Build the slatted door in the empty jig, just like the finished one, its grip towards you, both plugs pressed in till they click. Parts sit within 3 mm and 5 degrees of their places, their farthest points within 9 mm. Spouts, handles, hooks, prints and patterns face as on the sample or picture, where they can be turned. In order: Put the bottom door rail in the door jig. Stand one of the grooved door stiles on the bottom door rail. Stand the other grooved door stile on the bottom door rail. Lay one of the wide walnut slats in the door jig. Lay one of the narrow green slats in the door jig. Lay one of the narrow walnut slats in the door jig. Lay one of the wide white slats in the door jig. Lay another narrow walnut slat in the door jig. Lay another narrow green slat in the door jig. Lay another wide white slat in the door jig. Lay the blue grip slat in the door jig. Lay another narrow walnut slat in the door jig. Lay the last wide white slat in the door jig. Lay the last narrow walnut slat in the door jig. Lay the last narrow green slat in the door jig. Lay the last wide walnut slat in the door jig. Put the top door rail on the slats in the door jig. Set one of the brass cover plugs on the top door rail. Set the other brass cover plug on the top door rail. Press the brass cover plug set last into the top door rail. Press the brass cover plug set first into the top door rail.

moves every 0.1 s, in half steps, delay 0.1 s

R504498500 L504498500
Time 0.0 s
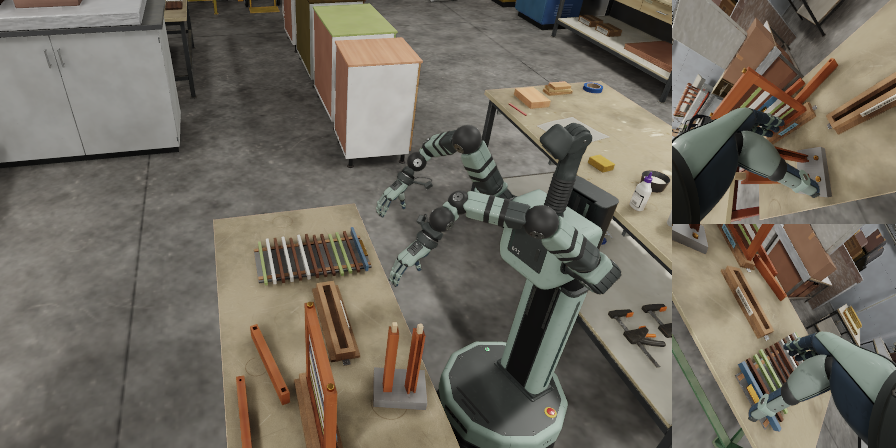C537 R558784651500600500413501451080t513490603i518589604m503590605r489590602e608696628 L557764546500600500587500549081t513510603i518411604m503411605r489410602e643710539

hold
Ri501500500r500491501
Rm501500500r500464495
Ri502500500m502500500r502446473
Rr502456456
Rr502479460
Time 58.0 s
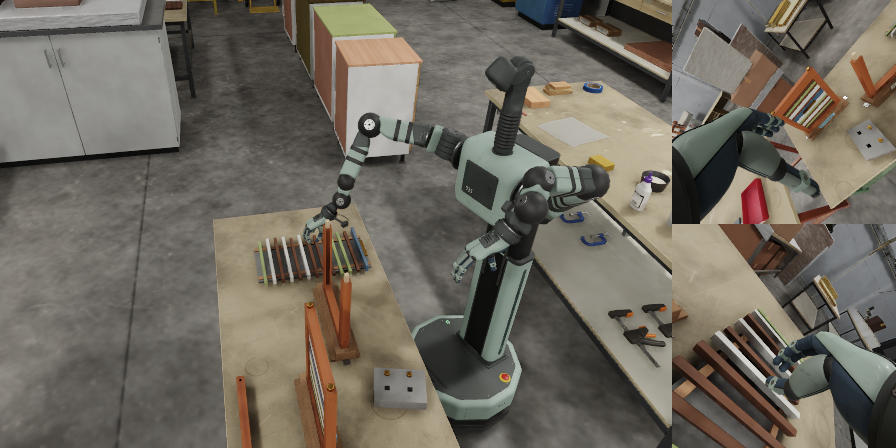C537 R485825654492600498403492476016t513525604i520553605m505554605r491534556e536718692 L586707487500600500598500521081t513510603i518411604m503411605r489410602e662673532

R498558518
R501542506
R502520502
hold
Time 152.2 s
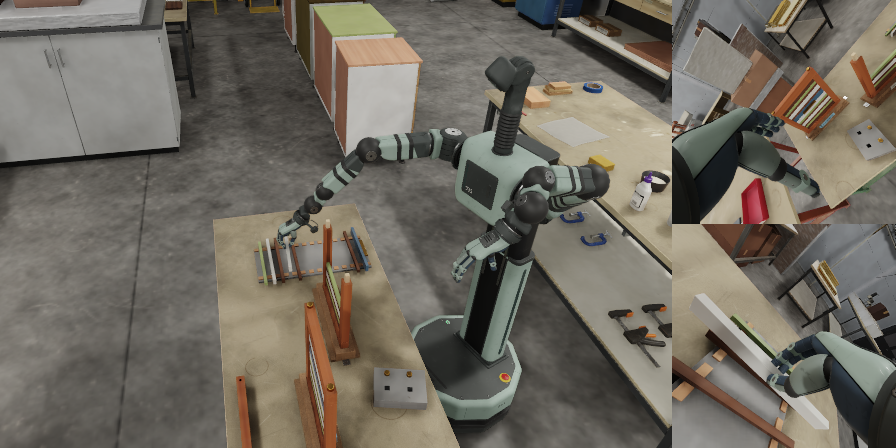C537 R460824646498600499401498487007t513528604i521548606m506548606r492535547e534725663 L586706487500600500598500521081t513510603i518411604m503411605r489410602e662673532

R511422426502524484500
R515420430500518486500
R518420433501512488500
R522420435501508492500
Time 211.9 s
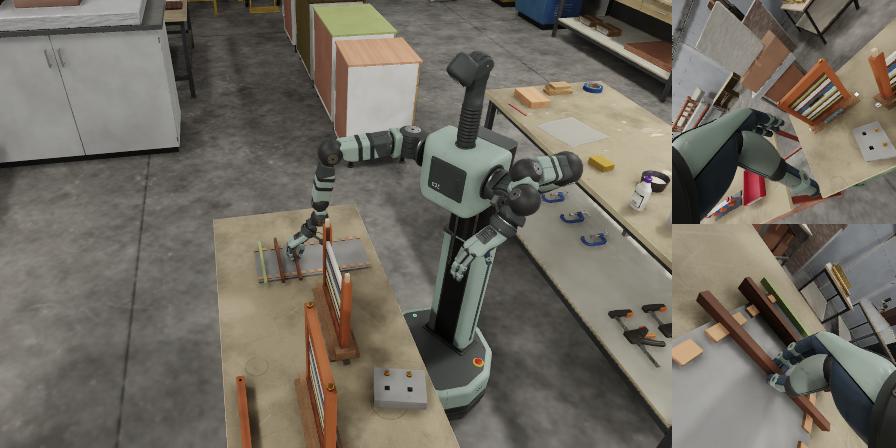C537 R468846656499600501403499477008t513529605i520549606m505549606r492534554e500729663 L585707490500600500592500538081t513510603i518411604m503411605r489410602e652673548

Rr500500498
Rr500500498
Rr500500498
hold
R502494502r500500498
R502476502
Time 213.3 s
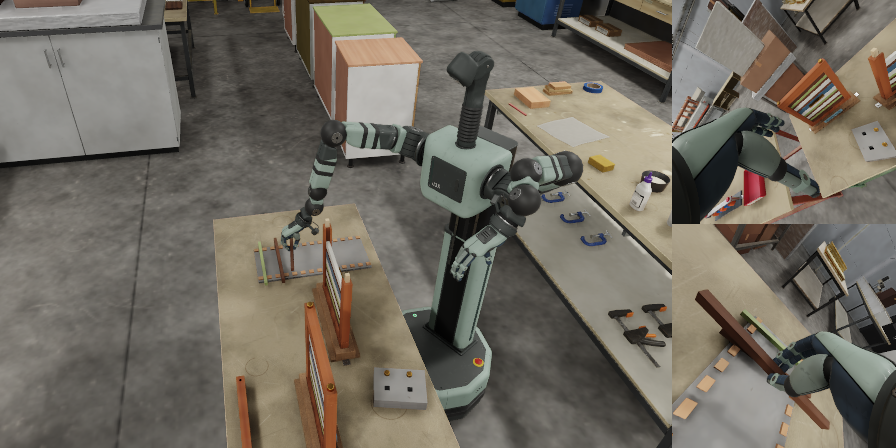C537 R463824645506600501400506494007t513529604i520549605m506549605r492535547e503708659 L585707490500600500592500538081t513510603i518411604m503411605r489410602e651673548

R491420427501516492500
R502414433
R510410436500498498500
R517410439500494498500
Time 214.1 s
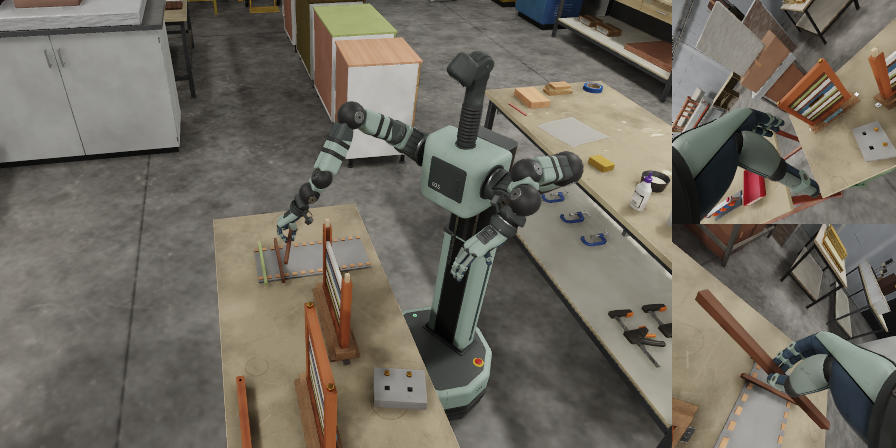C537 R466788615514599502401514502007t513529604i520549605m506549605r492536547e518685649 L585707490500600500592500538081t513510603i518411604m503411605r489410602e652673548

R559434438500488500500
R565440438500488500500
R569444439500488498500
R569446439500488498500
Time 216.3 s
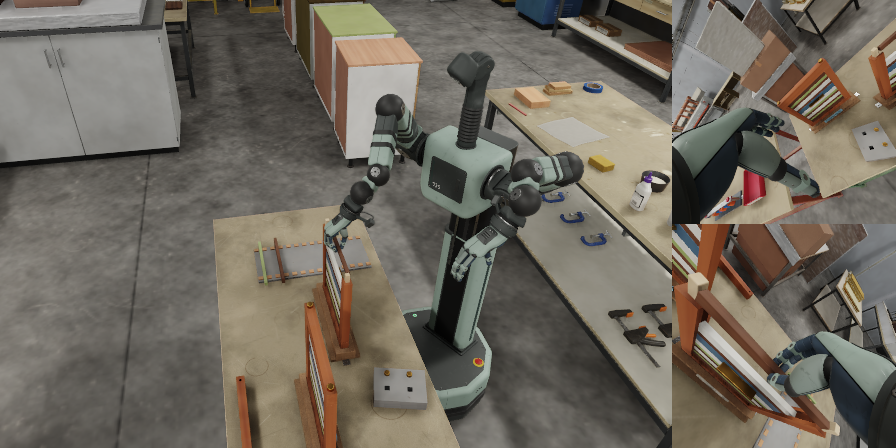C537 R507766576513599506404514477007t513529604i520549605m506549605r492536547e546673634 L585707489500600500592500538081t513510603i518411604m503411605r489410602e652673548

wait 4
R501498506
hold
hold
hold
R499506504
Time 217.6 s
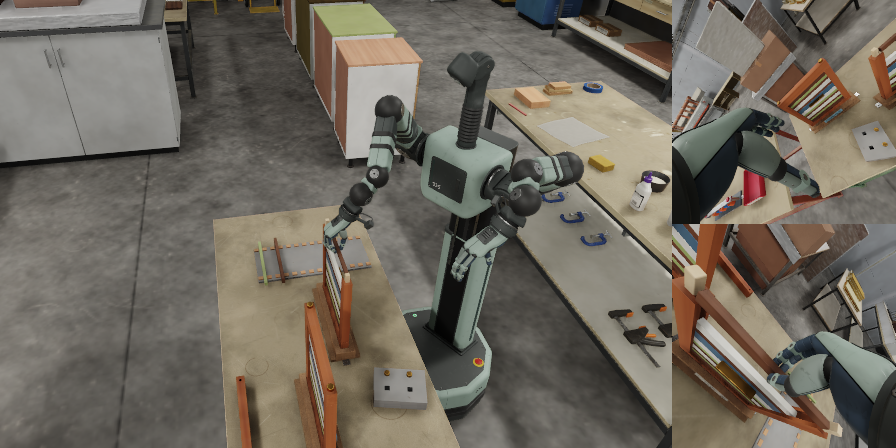C537 R506767577513599507404514477007t513529604i520549605m506549605r492536547e545674633 L585707489500600500592500538081t513510603i518411604m503411605r489410602e652673548

R494504503498500502500
R499504504497500510500
R504506503494500519500
R506504503496500515500
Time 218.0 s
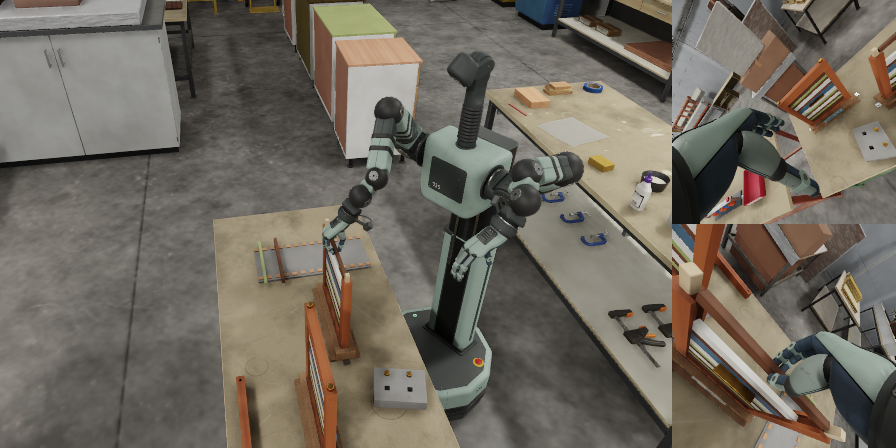C537 R505769576510599506403511477007t513529604i520549605m506549605r492536547e545675632 L585707490500600500592500538081t513510603i518411604m503411605r489410602e652673548

hold
hold
hold
hold
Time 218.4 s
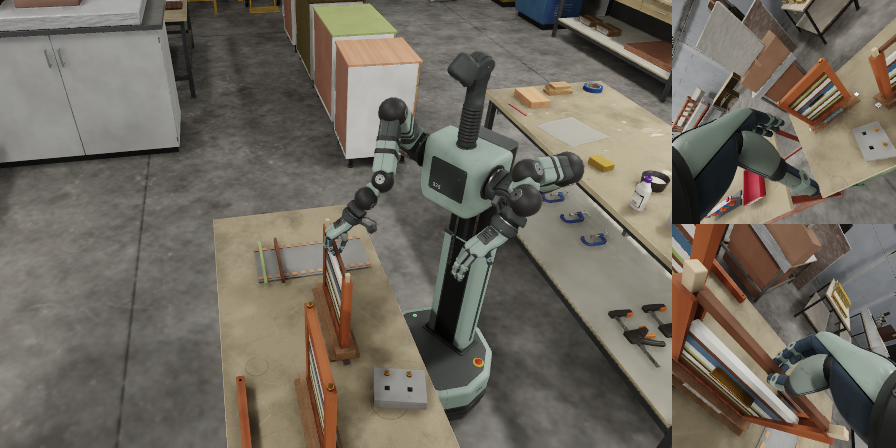C537 R506770576503600504403504477007t513529604i520549605m506549605r492536547e547674631 L585707489500600500592500538081t513510603i518411604m503411605r489410602e652673548

hold
hold
R500514504499500504500
R500530504499500506500
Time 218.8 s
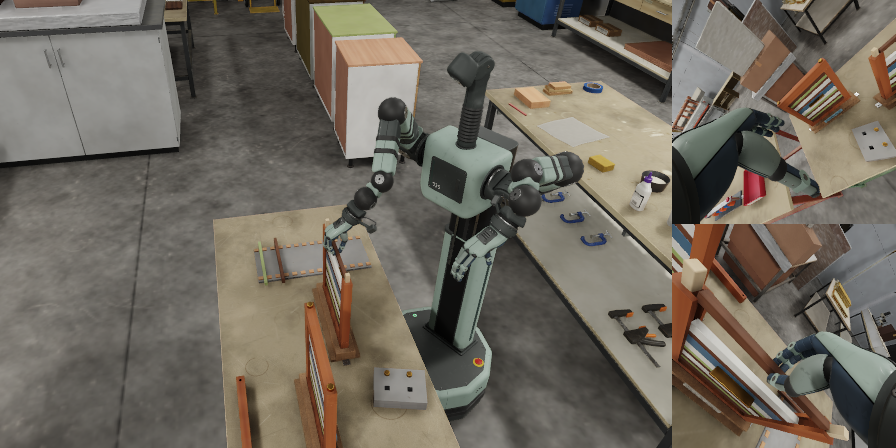C537 R506770576503600504403504477007t513529604i520549605m506549605r492536547e547674631 L585707489500600500592500538081t513510603i518411604m503411605r489410602e652673548

R500542504499500506500
R500546504499500508500e485532476
R500540504499500506500e478532483
R500528504e481524490
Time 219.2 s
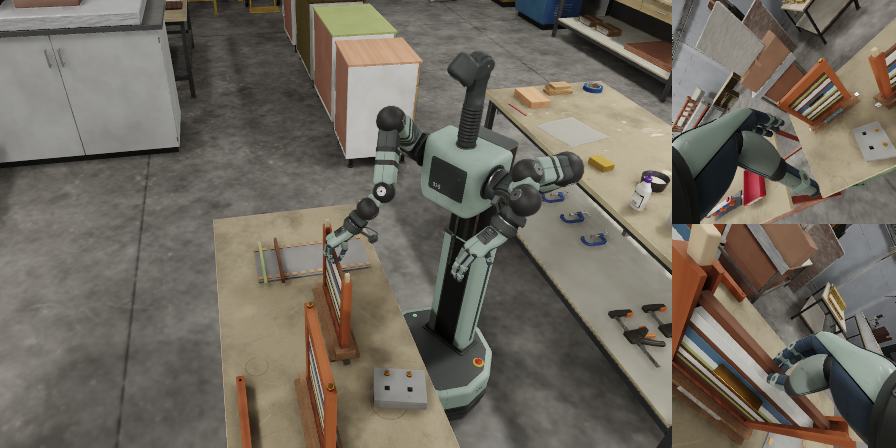C537 R506779576498600503403498476007t513529604i520549605m506549605r492536547e546679627 L585707489500600500592500538081t513510603i518411604m503411605r489410602e652673548

R501514506
hold
hold
R500498502
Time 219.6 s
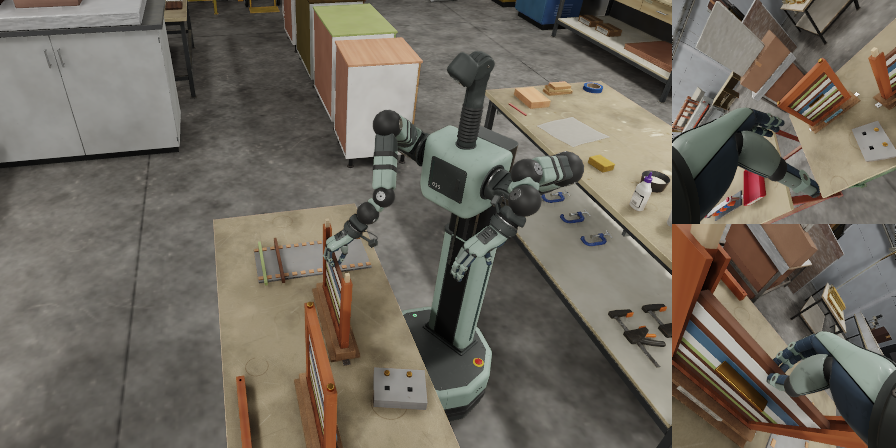C537 R506782577497600503403498476007t513529604i520549605m506549605r492536547e544682626 L585707490500600500592500538081t513510603i518411604m503411605r489410602e652673548

hold
hold
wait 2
Rt502510497i498494498m499495498
R500496504t501503499i499498499m500498499
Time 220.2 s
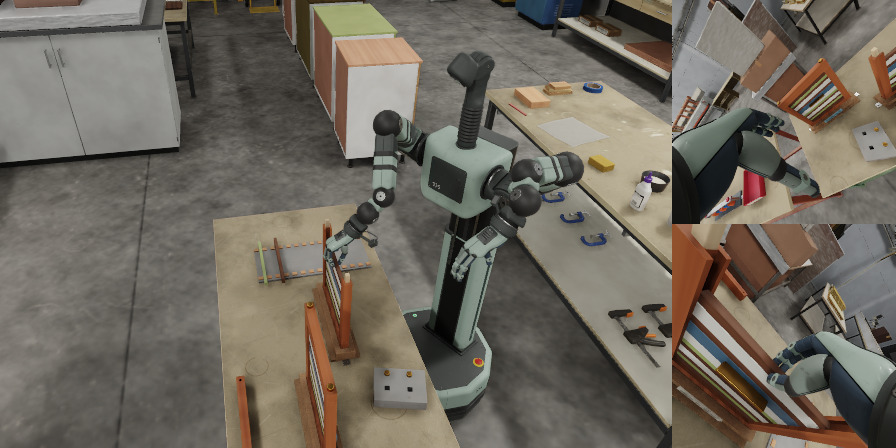C537 R506782577497600503403498476007t513529604i520549605m506549605r492536547e544682626 L585707489500600500592500538081t513510603i518411604m503411605r489410602e652673548

Rt500499500i500501500m500501500
R500492504
R499476504i501501500m500501500
R493462509t500499500i500501500m500501500
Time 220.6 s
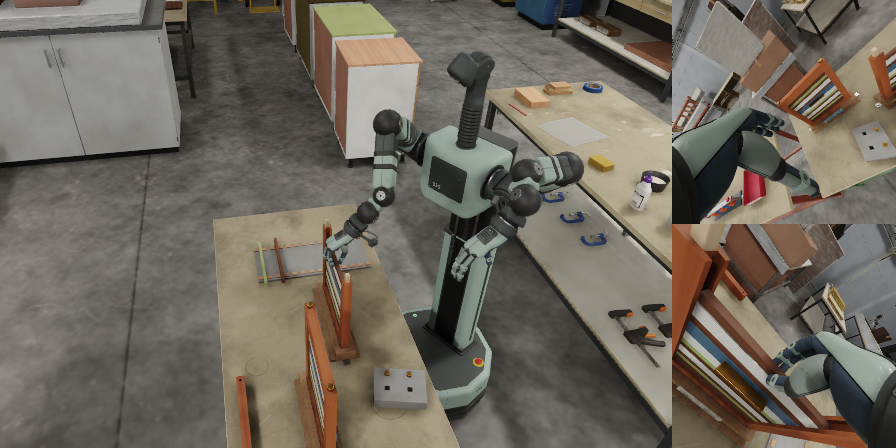C537 R506782577497600503403498476010t513528605i520550605m506550606r492536547e544682626 L585707489500600500592500538081t513510603i518411604m503411605r489410602e652673548

R472472522t500497500i500503500m500503500
R448490537498500500500
R428506551498502500500t500499500r500499504
R417514559r500498505
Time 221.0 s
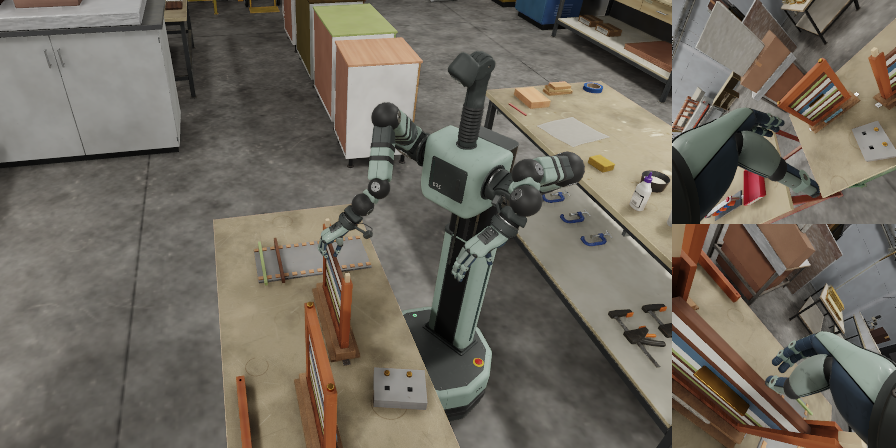C537 R500776580497600502403498476015t513525605i520553606m506553606r492536547e541678631 L585707489500600500592500538081t513510603i518411604m503411605r489410602e652673548

R413520561498502498500r500498506
R415526563r500499505
R424534566r500500504
R430542567
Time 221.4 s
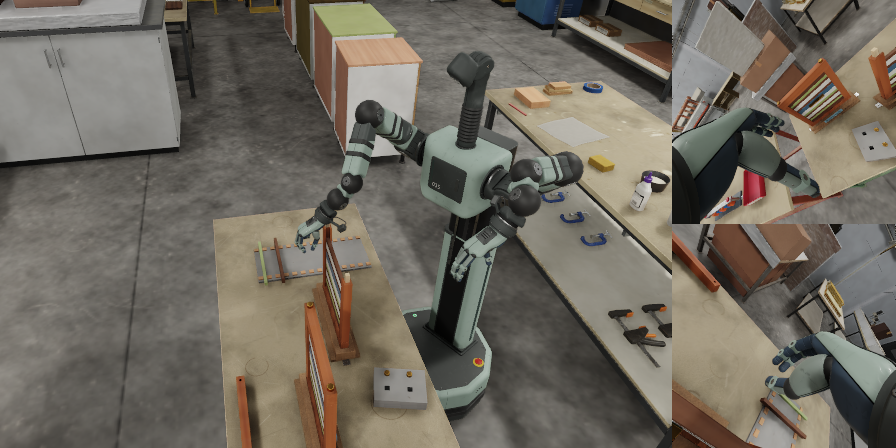C537 R481781593498600501403499478016t513525605i520553606m506554606r492533553e529680639 L585707489500600500592500538081t513510603i518411604m503411605r489410602e652673548

R436554566498502502500
R444562565
R450566565
R452570564
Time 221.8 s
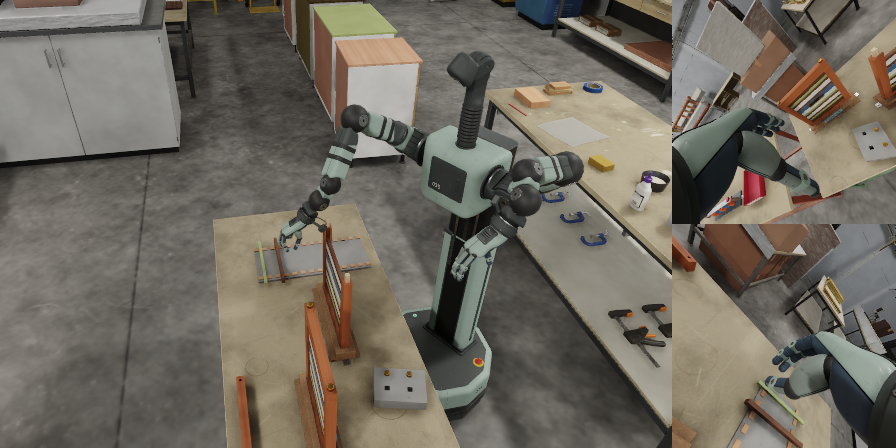C537 R468791604498600500402498478015t513525605i520553606m506554606r492534555e518688645 L585707490500600500592500538081t513510603i518411604m503411605r489410602e652673548

R454570566
R454568568
R454566570
R455564572
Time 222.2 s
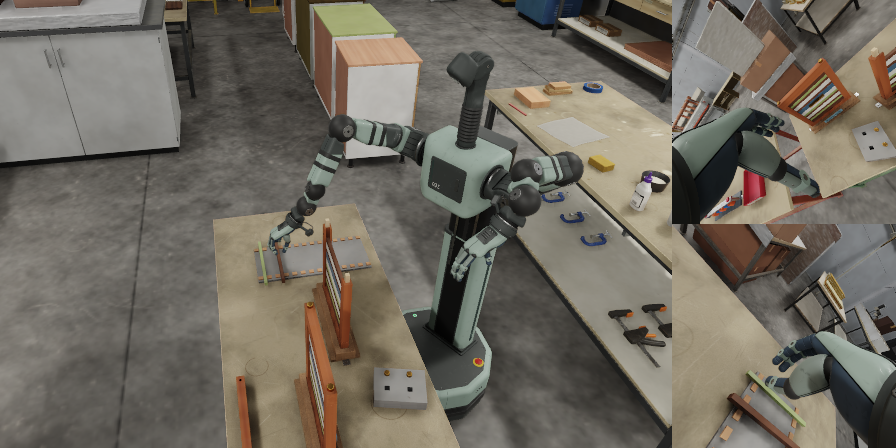C537 R457806618498600500402498478015t513525605i520553606m506554606r492534555e508700651 L585707490500600500592500538081t513510603i518411604m503411605r489410602e652673548

R455562572
R453560572502498502500
R455558572
R456556570
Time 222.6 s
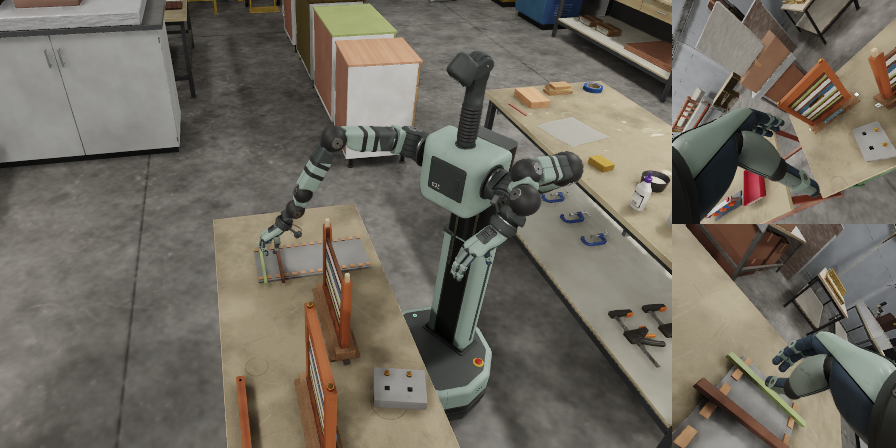C537 R446821633498600500402499478015t513525605i520553606m506554606r492534555e502714658 L585707490500600500592500538081t513510603i518411604m503411605r489410602e652673548

R465558561
R475558545500498500500
R487550526
R495538511
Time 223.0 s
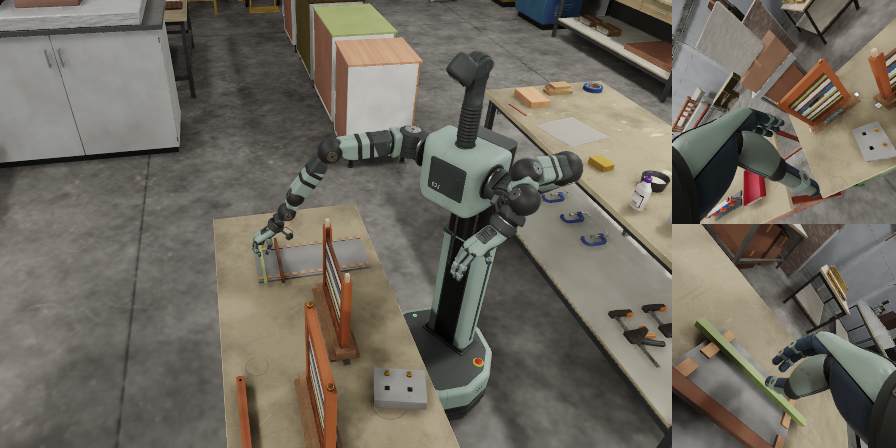C537 R436836648499600501403499477015t513525605i520553606m506554606r492534555e500730664 L585707490500600500592500538081t513510603i518411604m503411605r489410602e652673548

R500520502
hold
hold
hold
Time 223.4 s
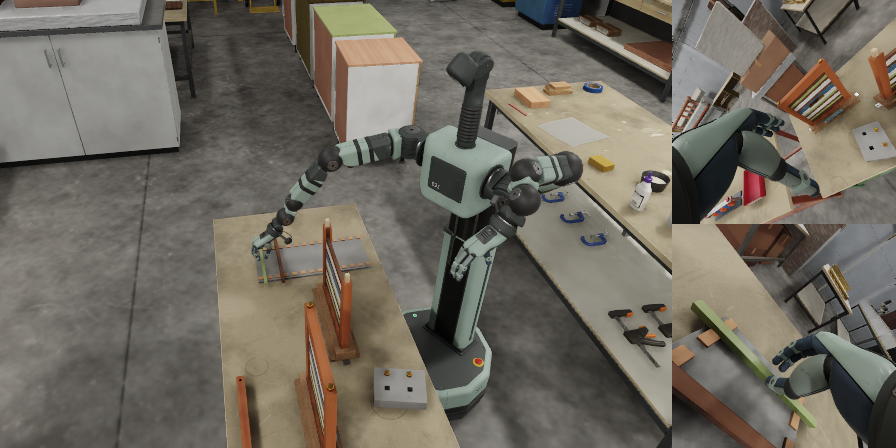C537 R435842649499600500403499477015t513525605i520553606m506554606r492534555e500736665 L585707490500600500592500538081t513510603i518411604m503411605r489410602e652673548

hold
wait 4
R504498498
hold
hold
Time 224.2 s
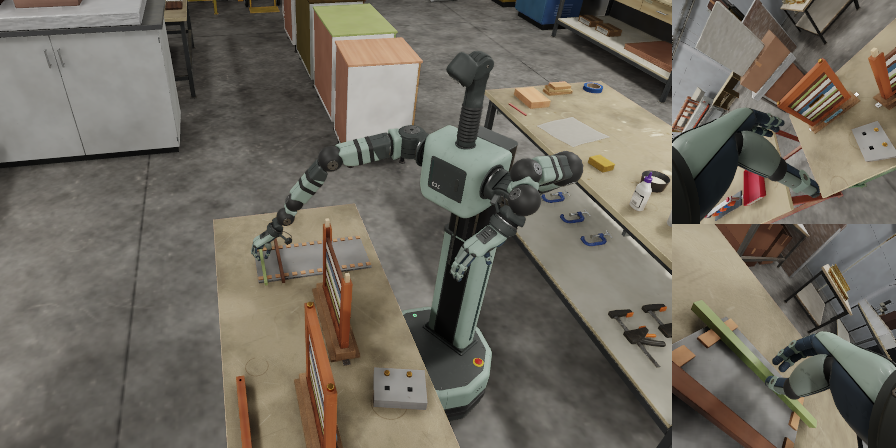C537 R435842649499600500403499477015t513525605i520553606m506554606r492534555e500736664 L585707490500600500592500538081t513510603i518411604m503411605r489410602e652673548

hold
R502504500
R502510498498500502500
R502516500
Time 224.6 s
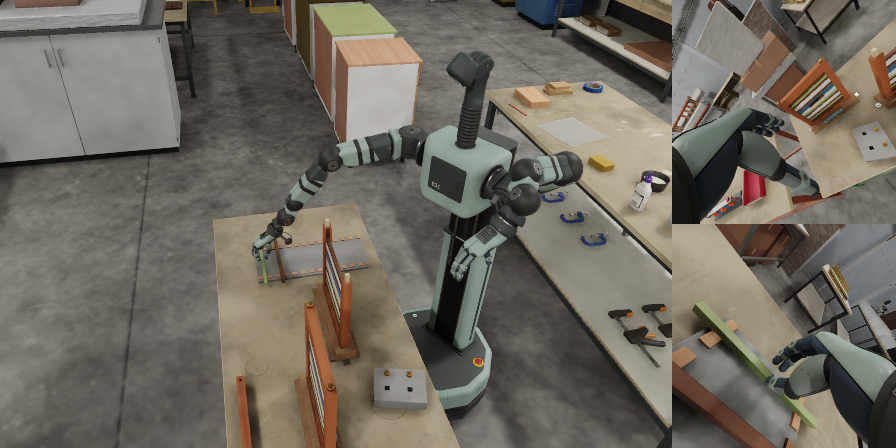C537 R435842648499600500403499477015t513525605i520553606m506554606r492534555e500737664 L585707490500600500592500538081t513510603i518411604m503411605r489410602e652673548

R502518502
R502516502
R502512500
hold
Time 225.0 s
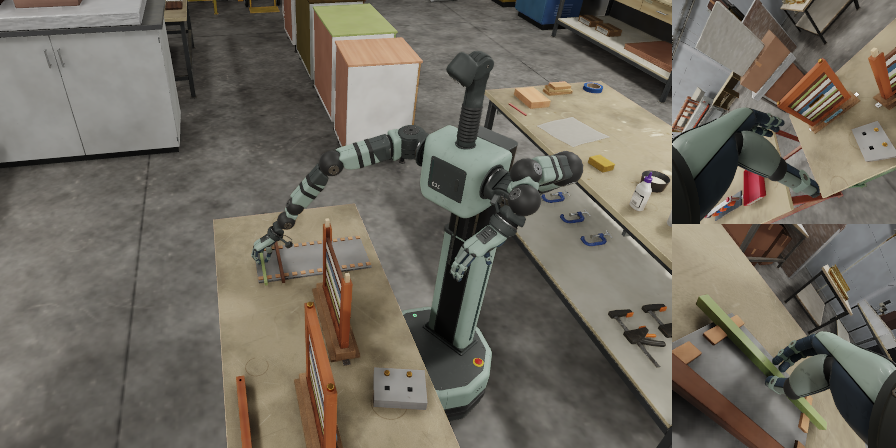C537 R435846648498600500403498477015t513525605i520553606m506554606r492534555e501741664 L585707490500600500592500538081t513510603i518411604m503411605r489410602e652673548

R502500502
Rt500502500i499497500m500497500
Rt500505500i499494500m500494500
Rt500505500i500494500
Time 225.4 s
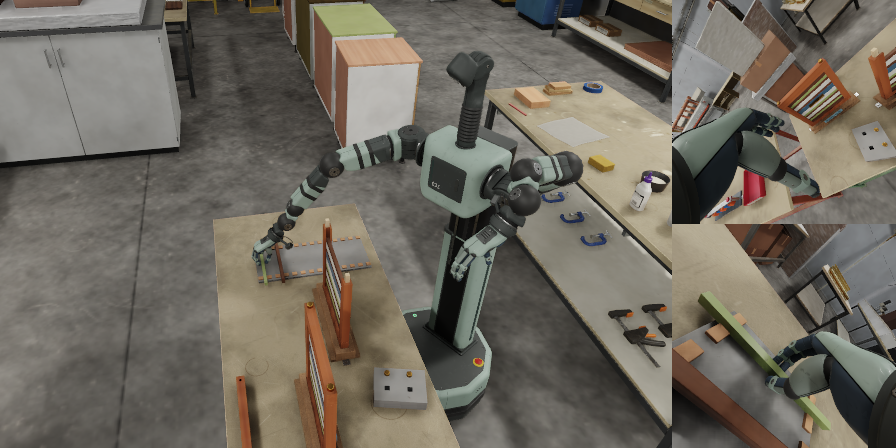C537 R436847648498600500403498477015t513525605i520553606m506554606r492534555e501742664 L585707490500600500592500538081t513510603i518411604m503411605r489410602e652673548

Rt500505500i500494500m500494500
Rt500504499i500497499m500497499
Rt500509497i499496498m499496497r500500499
Rt501514495i498494497m499494496r500500497
hold
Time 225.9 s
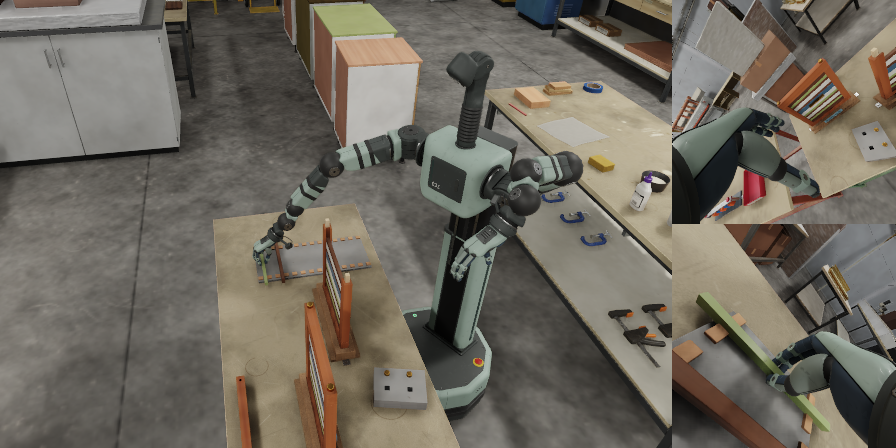C537 R435847648498600500403498477009t513528605i520549606m506549607r492534555e501742664 L585707490500600500592500538081t513510603i518411604m503411605r489410602e652673548

Rt501514495i499492497m500492497
Rr500500498
Rr500500498
Rr500500498
hold
R502494500r500500498
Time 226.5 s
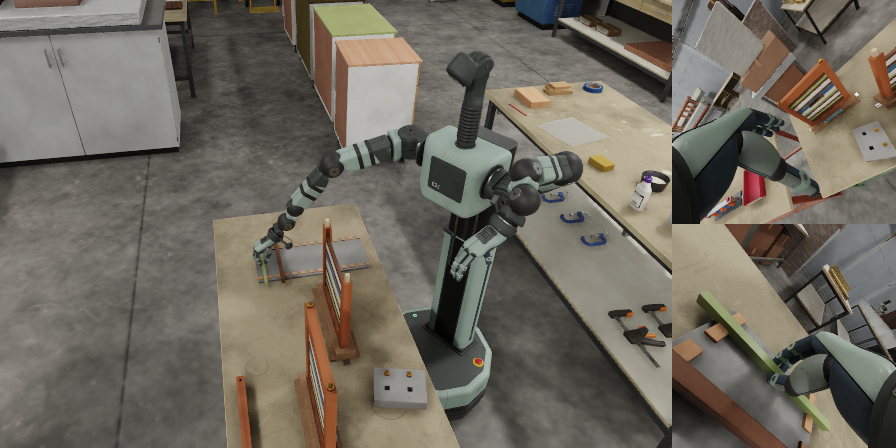C537 R435847648498600500403498477007t513529605i521549605m506549606r492534551e501742664 L585707490500600500592500538081t513510603i518411604m503411605r489410602e652673548

R504476500
R504454500500502500500
R506434497500502498500t502514495r500501498
R513424488500504496500
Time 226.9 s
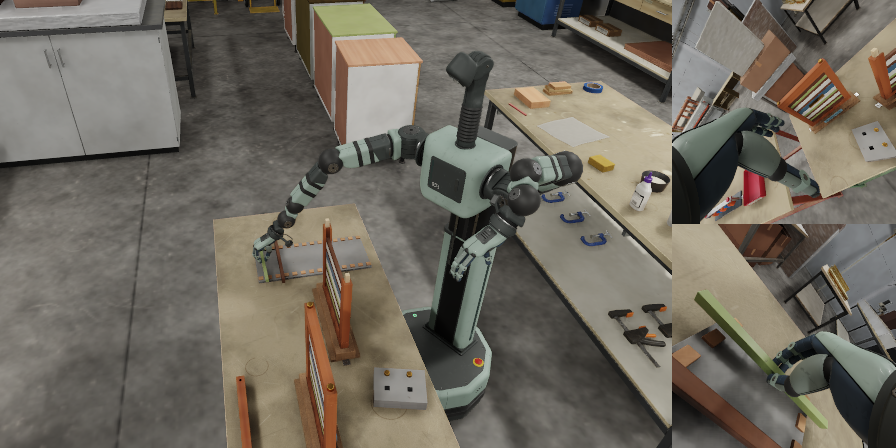C537 R436842648498600500403498477007t513529605i521548605m506549606r492534549e500737664 L584707490500600500592500538081t513510603i518411604m503411605r489410602e652673548

R525430471501512494500
R537440453503518490500
R545440440502520486500r499501500
R552438433502522486500
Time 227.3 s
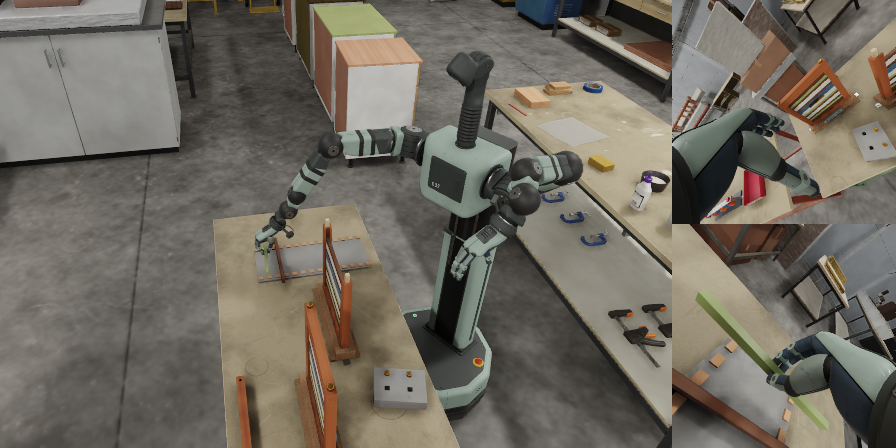C537 R441827642503600501401503485007t513529605i521548605m506549606r492535547e501719661 L585706490500600500592500538081t513510603i518411604m503411605r489410602e652673548

R554432431502520488500
R552428435503514490500
R549426438501508494500
R547422438500502496500
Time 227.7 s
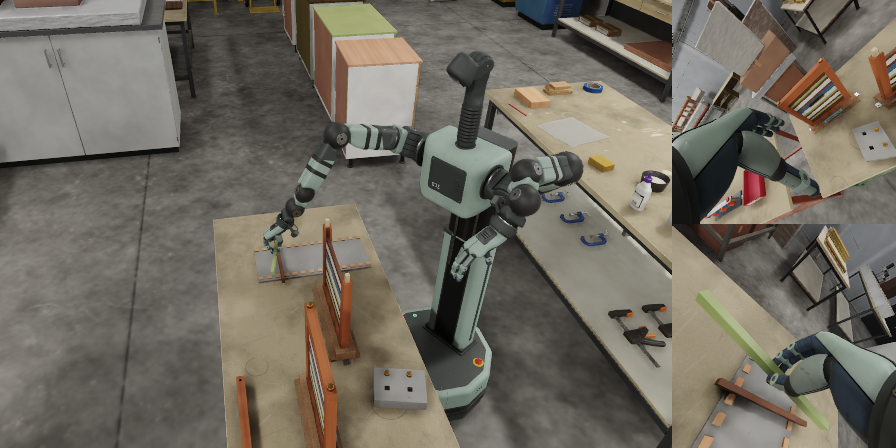C537 R452813628512599502401512500007t513529605i521548605m506549606r491536547e506705652 L585707489500600500592500538081t513510603i518411604m503411605r489410602e652673548

R547422440500498496500
R547418442500494498500
R547422444500494500500
R553424441500492500500
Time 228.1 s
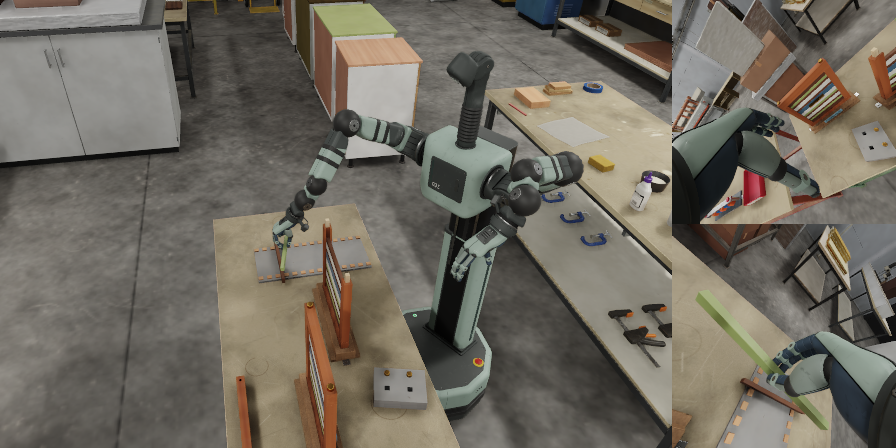C537 R462795614513599503401513499007t513529605i521548605m506549606r491536547e514691648 L585707490500600500592500538081t513510603i518411604m503411605r489410602e652673548

R557428442500492498500
R559428442500492498500
R563432442500490500500
R568436443500490500500e541470487
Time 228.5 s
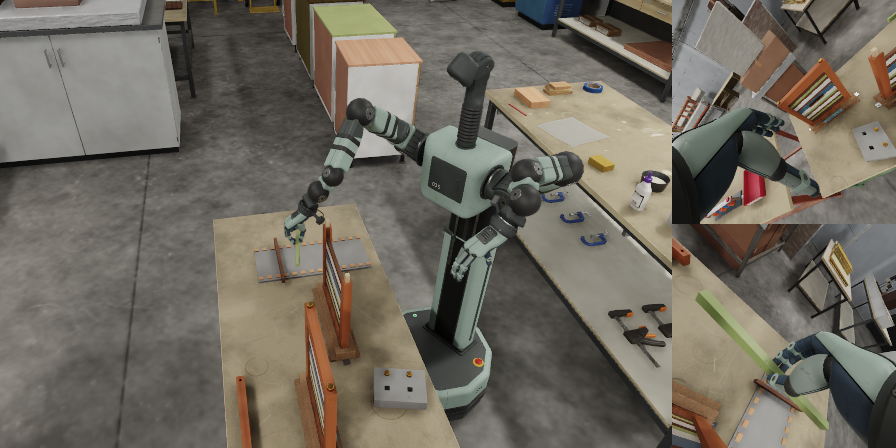C537 R473781603513599503401514494007t513529605i521548605m506549606r491536547e525680644 L585707490500600500592500538081t513510603i518411604m503411605r489410602e652673548

R571440443500488498500e541472489
R572440445498488498500
R572442445498488498500
R572442447500488500500
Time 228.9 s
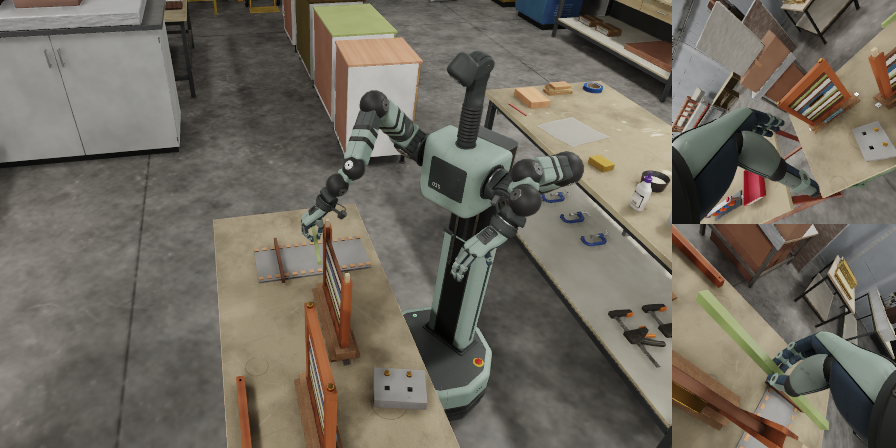C537 R490766589513599504402513485007t513529605i521548605m506549606r491536547e535673642 L585707489500600500592500538081t513510603i518411604m503411605r489410602e652673548

R567446451500490500500
R557458459500492498500
R537492473500494498500
R517526488
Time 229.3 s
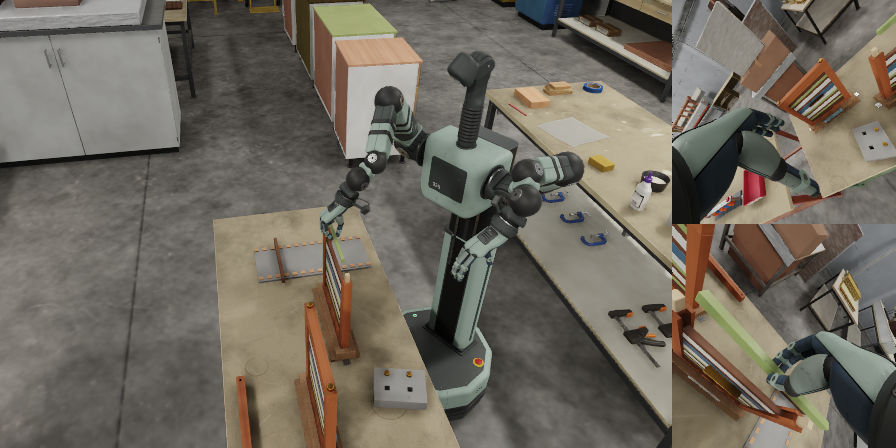C537 R503756579513599505403514478007t513529605i521548605m506549606r491536547e545669639 L585707489500600500592500538081t513510603i518411604m503411605r489410602e652673548

R504540500
R500538504
R500532504
R500526504
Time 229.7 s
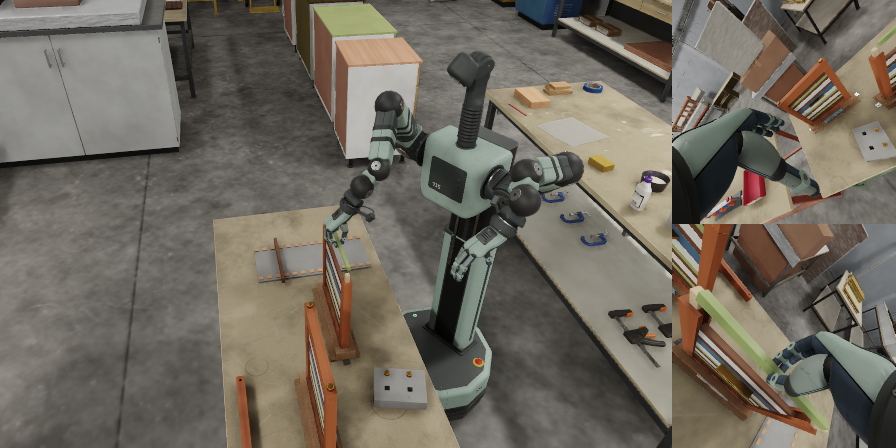C537 R507762576513599506404514476007t513529605i521548605m506549606r491536547e545672636 L585707489500600500592500538081t513510603i518411604m503411605r489410602e651673548

R500514504
R500504504
Rt503514495m499492496
hold
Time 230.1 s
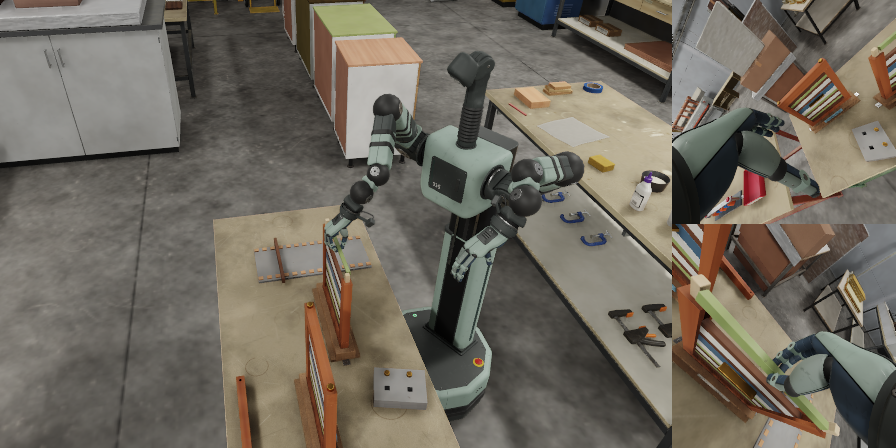C537 R507766576513599506404514476007t513529605i521548605m506549606r491536547e544673635 L585707489500600500592500538081t513510603i518411604m503411605r489410602e652673548

hold
hold
hold
hold
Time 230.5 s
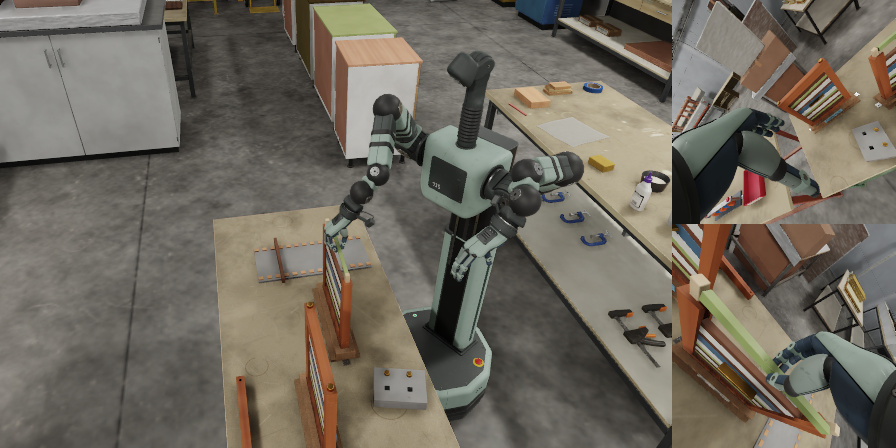C537 R507766576513599506404514476007t514529605i521549605m506548605r491536547e544673635 L585707489500600500592500538081t513510603i518411604m503411605r489410602e652673548

hold
R499500506
hold
hold
R500498504
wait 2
R499504504500496500500
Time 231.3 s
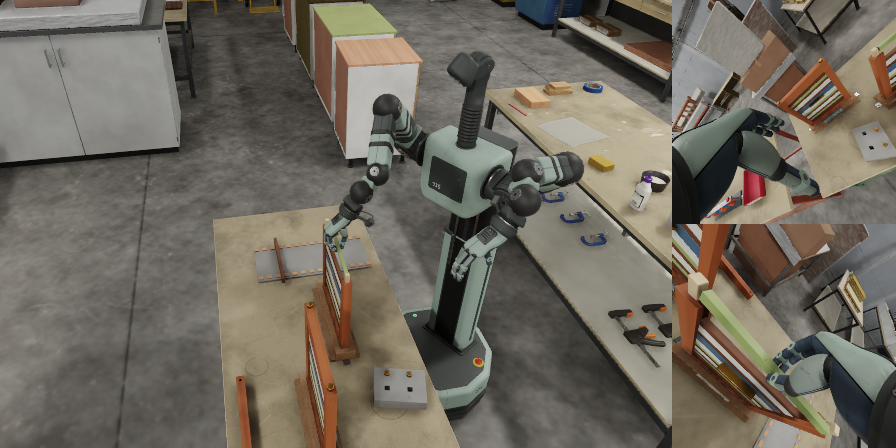C537 R507766576513599506404514476007t514529605i521549605m506548605r491536547e543673635 L585707489500600500592500538081t513510603i518411604m503411605r489410602e652673548

R497510504498492500500
R497510504
R496508502
R494506501
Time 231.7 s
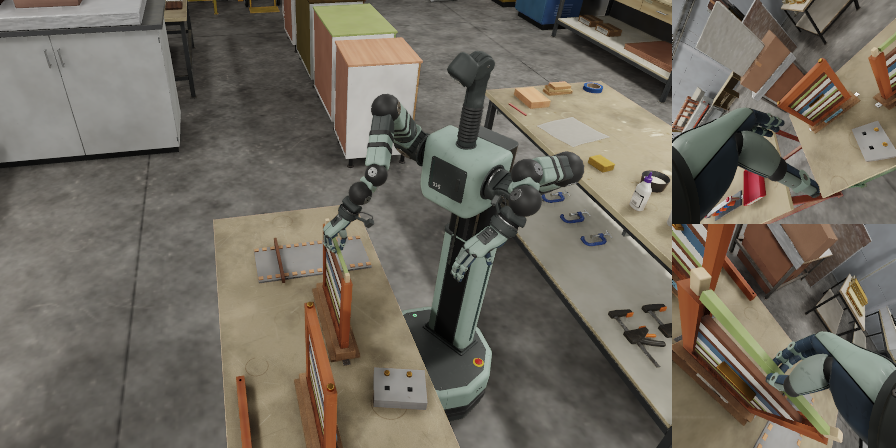C537 R506767576513599505405514473007t514529605i521549605m506548605r491536547e542674635 L585707489500600500592500538081t513510603i518411604m503411605r489410602e652673548

R494504501500500502500
R498504502497500510500t501514495m499494497
R504506503494500519500
R507502505496500515500
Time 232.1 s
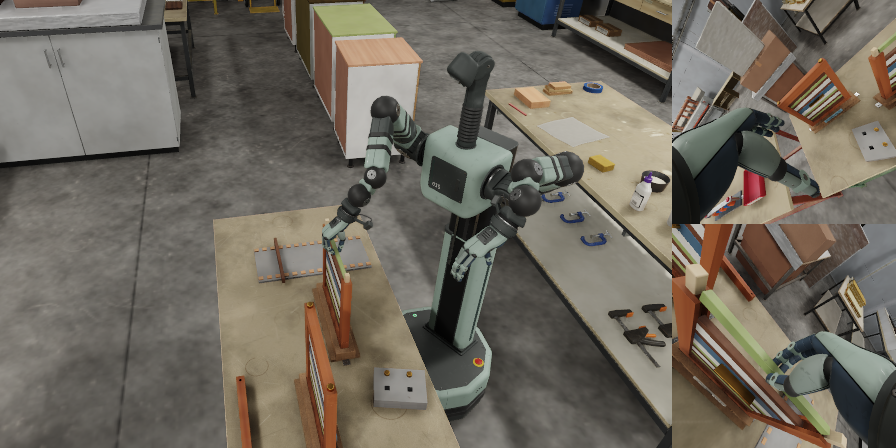C537 R505769576510599505404511473007t514529605i521549605m506548605r491536547e542674634 L585707489500600500592500538081t513510603i518411604m503411605r489410602e652673548

R504500503499500506500
R500500504
hold
hold
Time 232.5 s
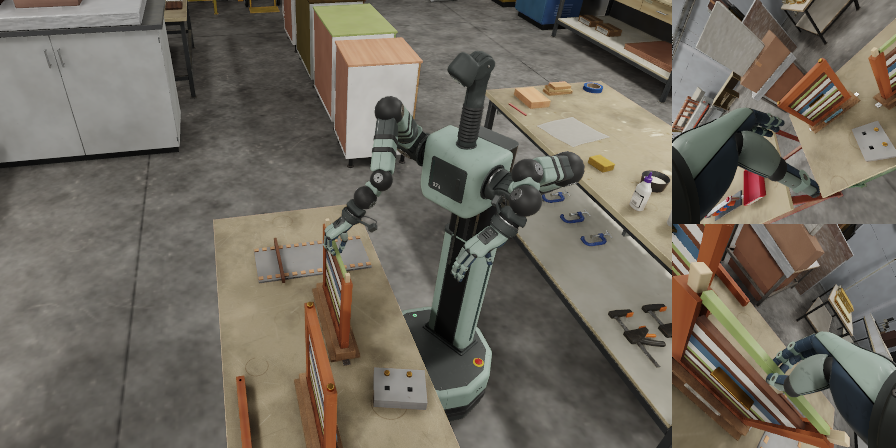C537 R506769576503600503404504472007t514529605i521549605m506548605r491536547e545674633 L585707489500600500592500538081t513510603i518411604m503411605r489410602e652673548

hold
hold
R502516504499500506500
R503534506497500510500
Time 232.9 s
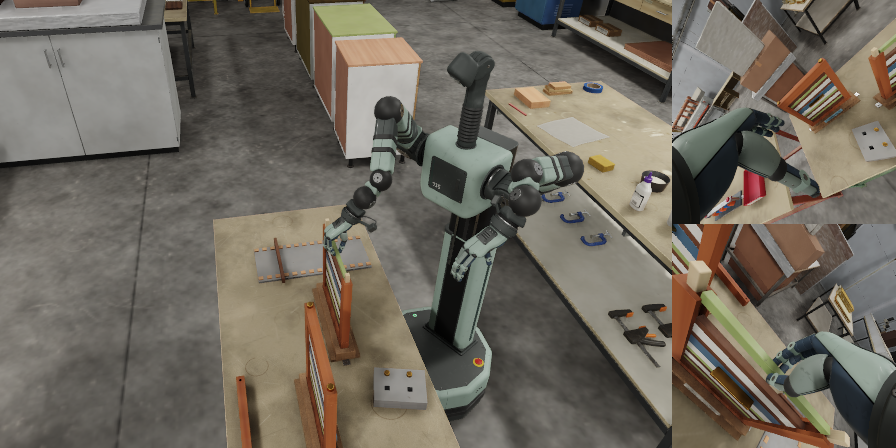C537 R505770576502600503404503472007t514529605i521549605m506548605r491536547e545674633 L585707489500600500592500538081t513510603i518411604m503411605r489410602e652673548

R502540504497500508500
R500534504499500506500
R500520504
hold
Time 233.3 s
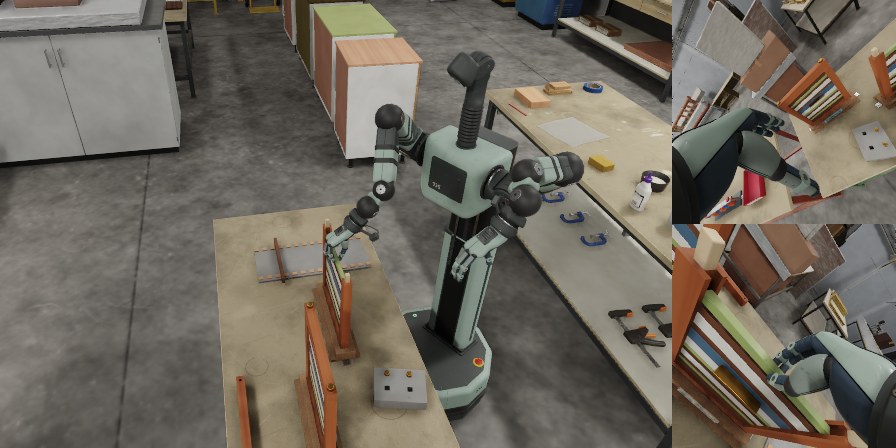C537 R506777576497600501404497472007t514529605i521549605m506548605r491536547e545678628 L585707489500600500592500538081t513510603i518411604m503411605r489410602e652673548

hold
hold
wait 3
R500498504t500507498i499496499m500497499
R500496504t500501500i500499500m500499500
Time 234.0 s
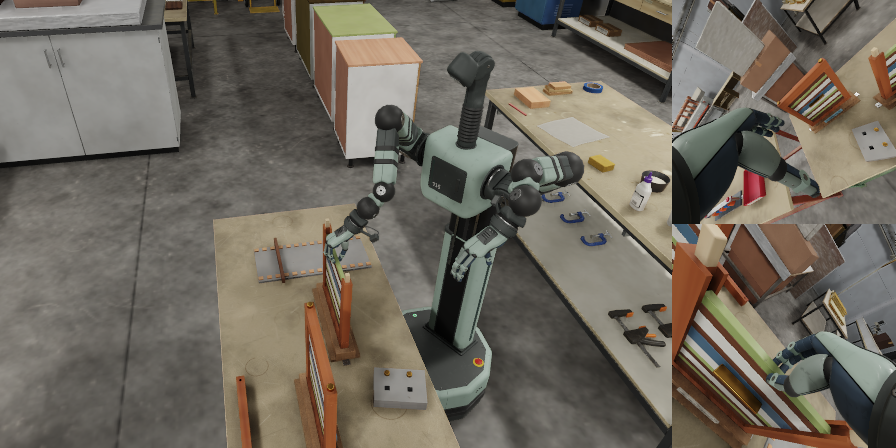C537 R506778576497600501404497472007t514529605i521549605m506548605r491536547e545679628 L585707489500600500592500538081t513510603i518411604m503411605r489410602e652673548

R500494504t500499500i500501500m500501500
R500492504
R499478504t500499500i500501500m500501500
R493464509i500501500m500501500
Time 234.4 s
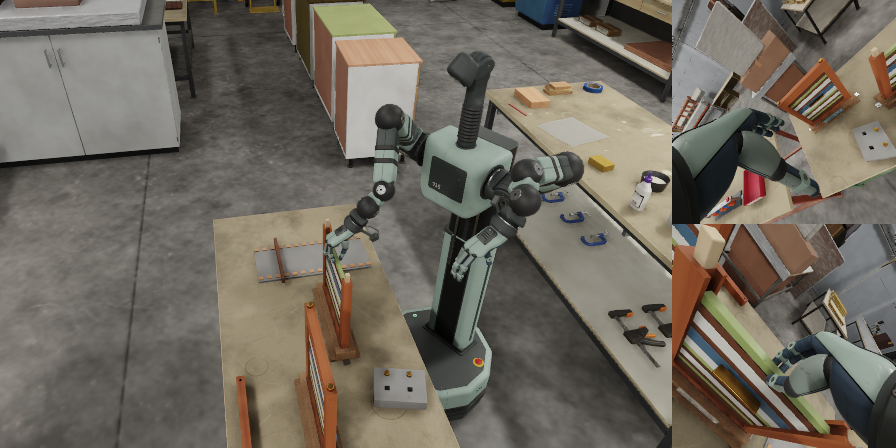C537 R506777576496600501404497472010t514527605i521550606m506549606r491536547e545678628 L585707489500600500592500538081t513510603i518411604m503411605r489410602e652673548

R472474522t500497500i500503500m500503500
R450492534498500498500t500497499
R429508545t500499500i500503500m500503500r500499503
R416518553t499500500i499501500r500499504
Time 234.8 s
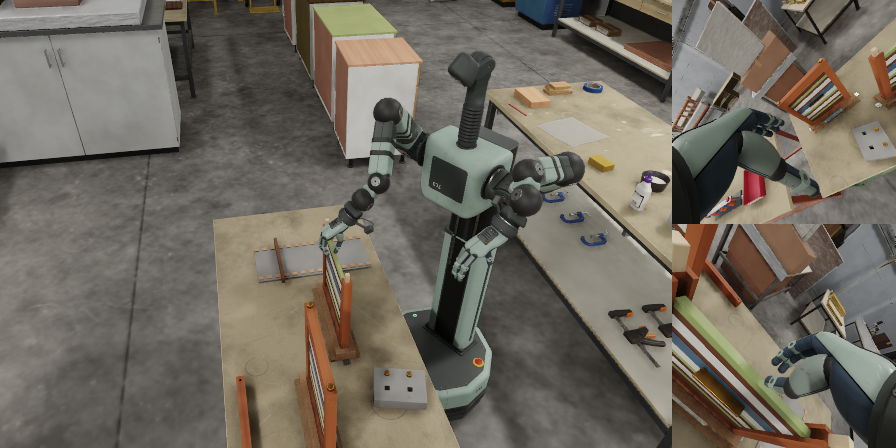C537 R500772580497600501404497472015t514524605i521552606m506552606r491536547e542675633 L585707489500600500592500538081t513510603i518411604m503411605r489410602e652673548

R412526557t499501500r501499505
R421530560500502498500r501499505
R428538565500506498500
R434544567498508500500r500500503
